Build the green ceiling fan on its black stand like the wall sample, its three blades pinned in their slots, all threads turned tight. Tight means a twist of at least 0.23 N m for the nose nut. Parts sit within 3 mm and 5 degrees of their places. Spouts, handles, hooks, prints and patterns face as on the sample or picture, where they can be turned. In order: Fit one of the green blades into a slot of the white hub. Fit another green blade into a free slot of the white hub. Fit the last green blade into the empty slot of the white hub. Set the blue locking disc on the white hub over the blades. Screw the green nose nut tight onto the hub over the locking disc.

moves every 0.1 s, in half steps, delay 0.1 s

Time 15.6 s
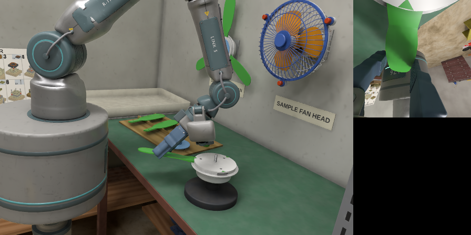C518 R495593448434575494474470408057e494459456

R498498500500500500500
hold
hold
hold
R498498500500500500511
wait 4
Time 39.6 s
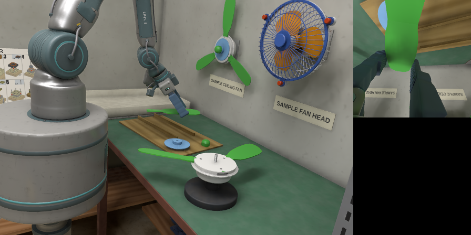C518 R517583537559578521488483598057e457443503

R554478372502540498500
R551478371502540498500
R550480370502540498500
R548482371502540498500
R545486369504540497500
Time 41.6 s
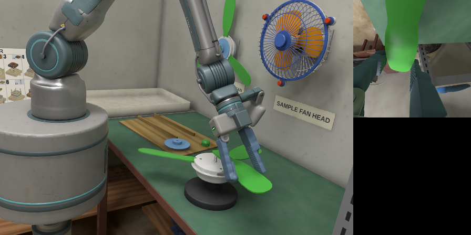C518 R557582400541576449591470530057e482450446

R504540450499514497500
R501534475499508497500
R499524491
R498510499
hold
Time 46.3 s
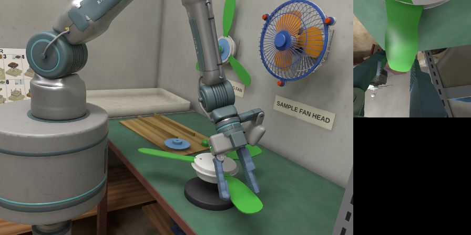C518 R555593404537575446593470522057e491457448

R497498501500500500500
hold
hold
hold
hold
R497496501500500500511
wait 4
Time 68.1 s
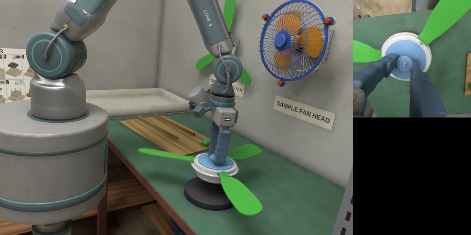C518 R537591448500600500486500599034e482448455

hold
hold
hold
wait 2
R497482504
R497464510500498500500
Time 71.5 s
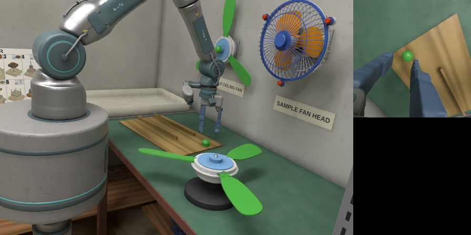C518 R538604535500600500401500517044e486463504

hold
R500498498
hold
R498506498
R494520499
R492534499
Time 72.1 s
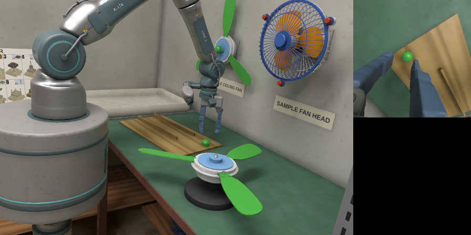C518 R537606534500600500401500517044e487465504

R494542499
R496542499
R498534498
R498524498
R500512498
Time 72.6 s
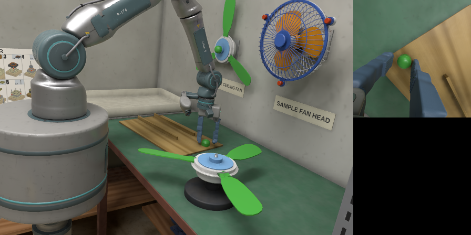C518 R537616535500600500401500517044e491471507

R502504498500500500482
R504500497
hold
hold
hold
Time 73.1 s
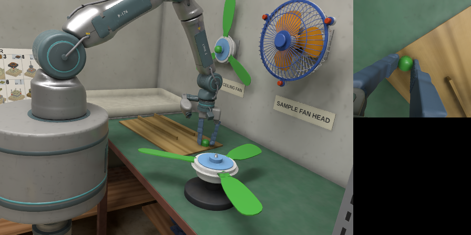C518 R537617534500600500401500517032e492472507

hold
hold
R500482498
R499464494500498500500
R498444476500492500500
R496434452500482500500
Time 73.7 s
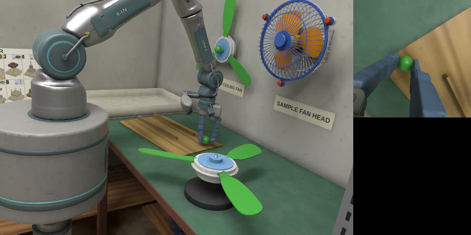C518 R537611533500600500401500515032e490467505

R496430428500472500500
R497436410500466500500
R497442400500464502500
R496448398498462502500
R495454397498460500500
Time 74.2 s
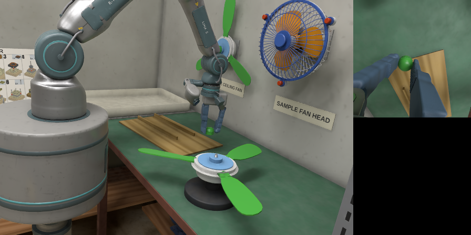C518 R537595510500600501401500485032e483453488

R497458398498460500500
R496462396498460500500
R496464398497460501500
R498466398498462499500
R496470398498462499500
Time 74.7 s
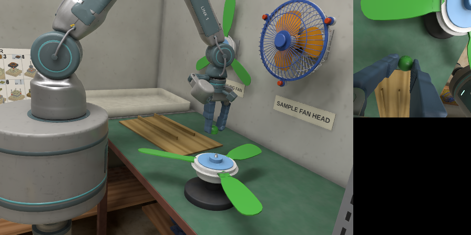C518 R537585483500600501413500451032e477445473

R496472399497460501500
R496474398497460501500
R497480401497460500500
R496484401499462499500
R497490409499464499500
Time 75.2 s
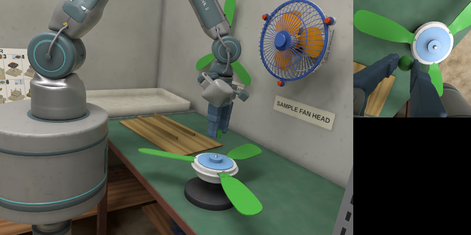C518 R536580457500600501436500423032e473442460

R497496417497468500500
R497508435497474500500
R498514452498480501500
R497516471500488500500
R498514488
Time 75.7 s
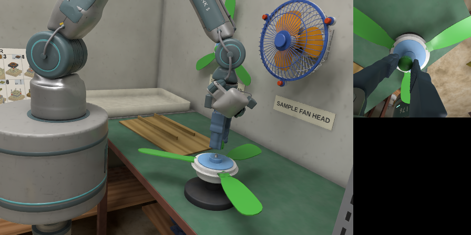C518 R536582441499600500454500411032e475444452

hold
R496500502497500499500
hold
hold
hold
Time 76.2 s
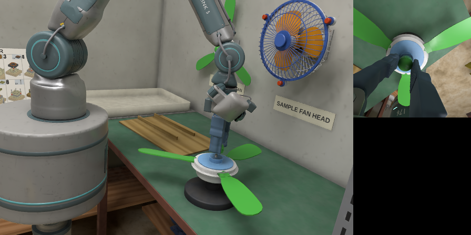C518 R536583440500600500454499411032e476444452

hold
hold
R497498504
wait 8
R496498502
R496504500502500499500
R496508500
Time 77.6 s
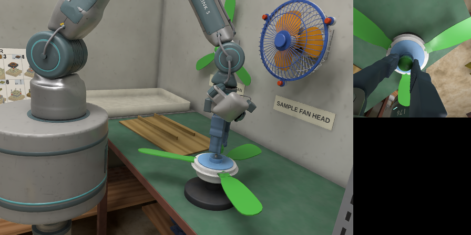C518 R535584441500600500454500411032e476445452

R496508500
R496506502
R496508502
R498510501
R496510502
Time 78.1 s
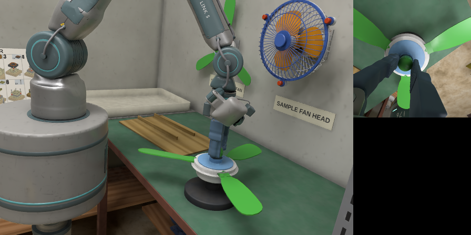C518 R535586440500600500454500411032e477446452

hold
R498508501
R498498501
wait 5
R496498504500524500500
R492500506500552500500
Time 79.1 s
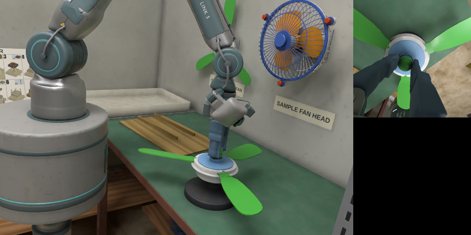C518 R535587440500600500449500414032e478446452

R490500510500584500500
R490500513500606500500
R490500516500618500500
R494500517500622500500
R498500518501622498500
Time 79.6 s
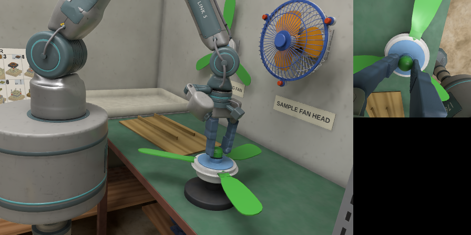C518 R533587443500600500401500489032e477445453

R502500518500620498500
R506500517502620498500
R507500515501622497500
R510500513501622497500
R513500510501620499500
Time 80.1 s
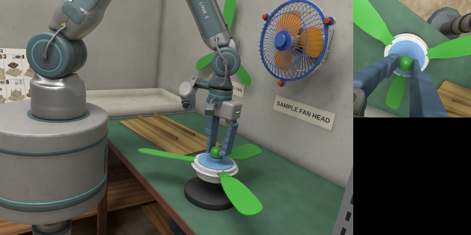C518 R535587447499600500445500584032e478445455

R514500504501620498500
R514500501499622497500
R514500498498622498500
R514500495500622498500
R512500492499622498500
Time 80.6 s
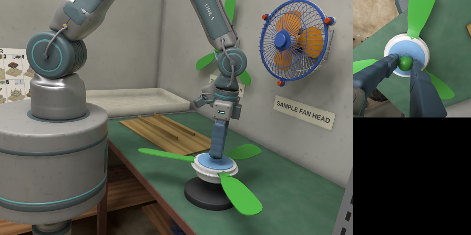C518 R539587447499600500549500587032e480447455

R509500488499622498500
R506500486499620499500
R503498485498620499500
R498498484498622499500
R495498485498622500500
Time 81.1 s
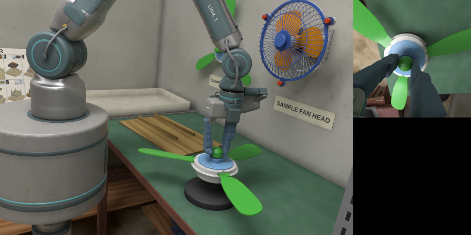C518 R541587444500600501600500495032e481448453

R491496486498620500500
R488496487498620501500
R486496489498620501500
R484496493498616501500
R485494496499596502500
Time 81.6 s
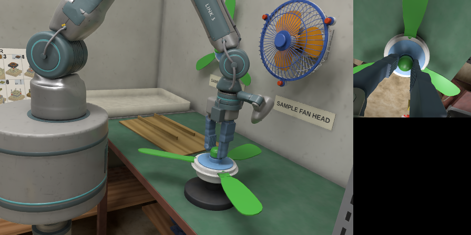C518 R539587440501600500542500409032e479447452

R487494498499570502500
R492494500499538502500
R496494501
hold
R498494502500500500500
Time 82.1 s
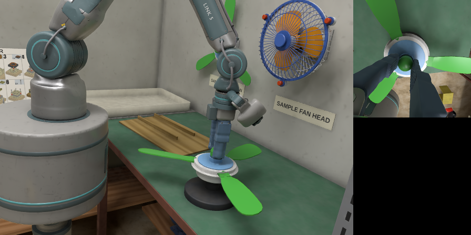C518 R538587440500600500511500401032e479447452

hold
R498494502500500500511
R498496502
R498498502
hold
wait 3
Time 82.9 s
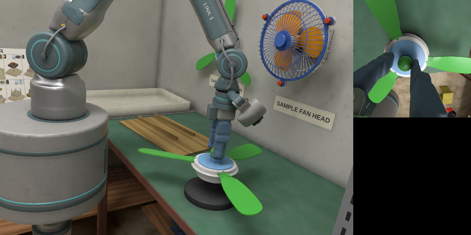C518 R538587440500600500511500401043e479447452

R502498500500476500500
R506498499500448500500
R512498502500416500500
R512498508500394500500
R512498513500382500500
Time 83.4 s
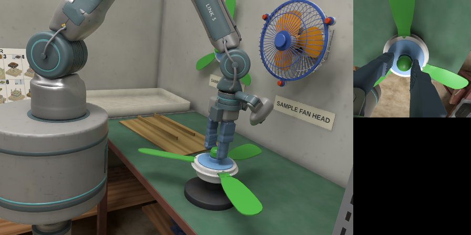C518 R540587440500600500561500421043e480448452

R508498516500380500500
R507496518502380499500
R503496519502380499500
R499496519500380500500
R492498520500380500500
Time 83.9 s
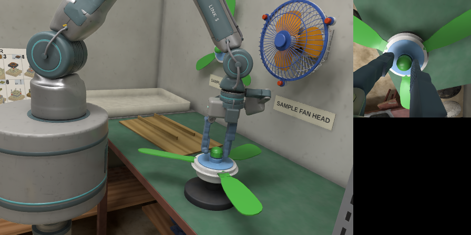C518 R542587445500600499598500519043e481448454

R488498520500380500500
R485498515502380501500
R483498513500380503500
R482496510500380500500
R479496507500378500500
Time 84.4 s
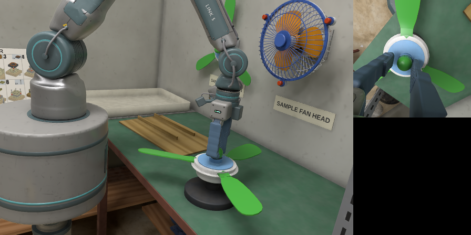C518 R539587448500600500528500596043e480447456

R476496503500380500500
R478498497500380502500
R479498493500380502500
R483498489500380500500
R485498487500380500500
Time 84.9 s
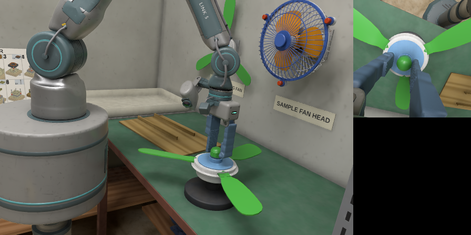C518 R534587447500600501428500569043e477445455

R488498484500380500500
R493498483497380499500
R496496482497380499500
R500496482500380500500
R506498483500380500500
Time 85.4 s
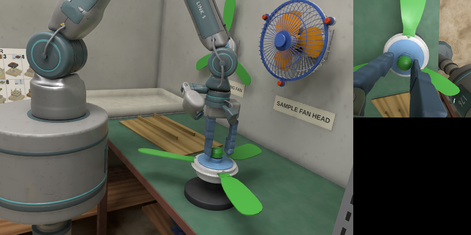C518 R533587442500600501405500467043e477445453

R509498486500384500500
R509498494498404499500
R506498497499430499484
R503498500499462498500
R501496502500486500500
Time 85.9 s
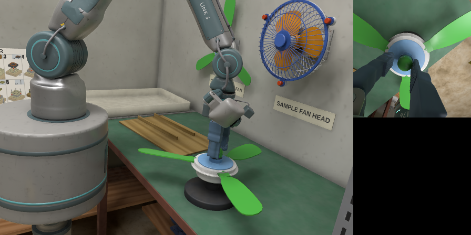C518 R535587440500600500453500412033e478446452

hold
hold
R498496501499502498494
hold
hold
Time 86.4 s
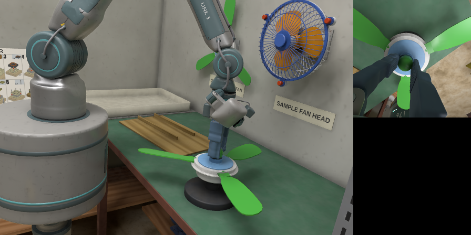C518 R535587440500600500454500411032e478446452

R497496504502524499500
R494496505502552499500
R492496509500584500500
R490496513499608498500
R492496517500620497500
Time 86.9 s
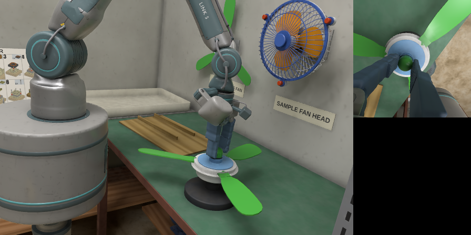C518 R534587442500600500414500448032e477445453

R494496517501622498500
R499496516503620499500
R502496516502620498500
R506496515502620498500
R509496514501620497500
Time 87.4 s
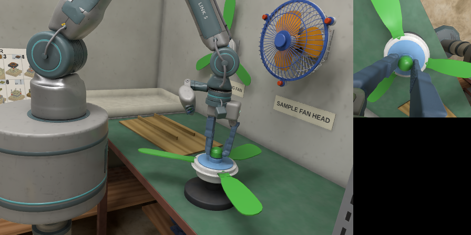C518 R534587446499600500415499553032e477445455

R511496510501620497500
R511496509500620497500
R514496504499620497500
R514496501499622497500
R512496498498622500500
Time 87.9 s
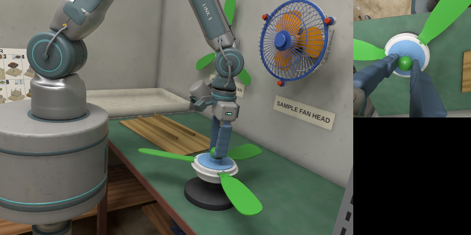C518 R537587448500600500497499600032e479446455

R512496495498620498500
R510496491498620499500
R507496489497620499500
R505496488499620501500
R502496487500620500500
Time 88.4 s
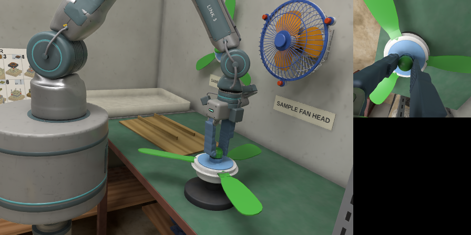C518 R541587445500600500593500538032e481448454

R497496486498620499500
R495496485498620502500
R491496486498620500500
R489496489498620501500
R486496491500620500500
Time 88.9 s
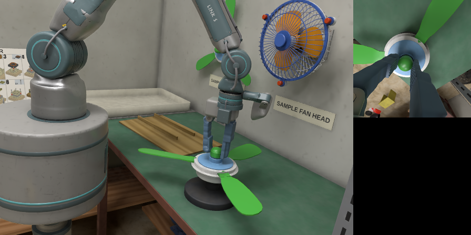C518 R540587441500600500576500435032e481448452

R485496494500616500500
R487496497500596500500
R489496499500570500511
R494496500500538500500
R496496501500514502500
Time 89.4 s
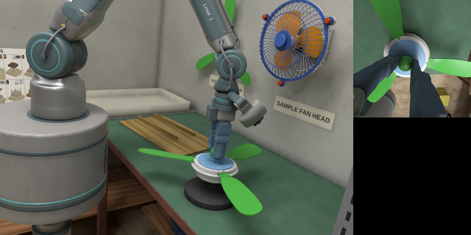C518 R538587440500600500513500401032e479447451

hold
R498498504500500500500
hold
hold
R502498500500474500500
R506498499500446500500
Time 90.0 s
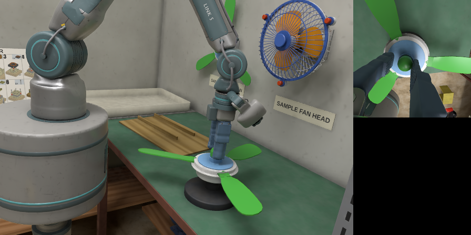C518 R538587440500600500512500401043e480447451

R510498502500416500500
R512496508500394500500
R512496513500382500500
R509498517500380500500
R507498518502380499500
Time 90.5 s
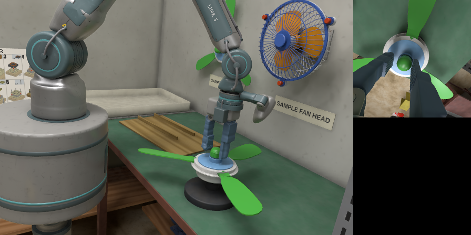C518 R541587441500600499584500445043e481448453

R503496519502380499500
R498496519500380500500
R492498520500380500500
R488498520500380500500
R486498516500380500500
